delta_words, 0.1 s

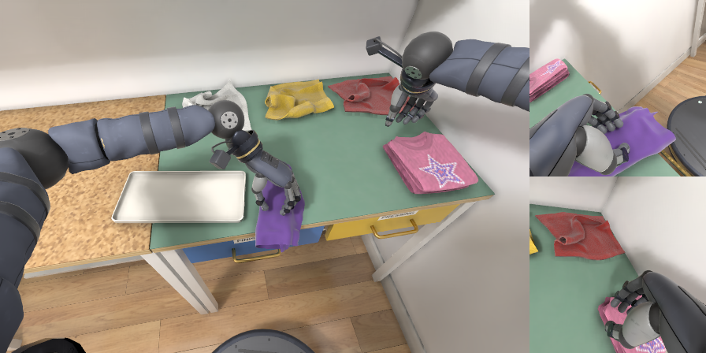R 322 416 512, -8 100 -1, 71 6 71, 21, tips 15 29 124, 21 65 125, 4 65 126, -13 65 121, -28 67 110. L 18 502 304, -4 96 -28, -99 1 17, 27, tips 16 -30 122, 21 -71 124, 4 -74 124, -13 -77 121, -28 -76 109. Base. Head 5 52. Camera 1348, 0 79 62, 100 0 0

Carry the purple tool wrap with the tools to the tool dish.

R right 0 close 1t500500500m500500500r500501500l500499500 L left 5 up 1 away 1 cw 2 open 16t499513502i500495501m500498501r500500500l500497500 B500500500
